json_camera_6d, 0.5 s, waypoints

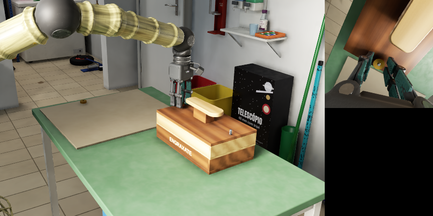R 69 -28 1410, -1 93 36, -67 26 -69, 37. Camera 633, 0 -93 -37
{"arm": {"position": [0.069, -0.028, 1.410], "rotation": [0.739, 0.248, -0.626, -0.674, 0.261, -0.691], "gripper": 0.037}}

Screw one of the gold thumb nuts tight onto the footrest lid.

{"arm": {"position": [0.068, -0.028, 1.411], "rotation": [0.672, 0.275, -0.688, -0.740, 0.236, -0.629], "gripper": 0.019}}
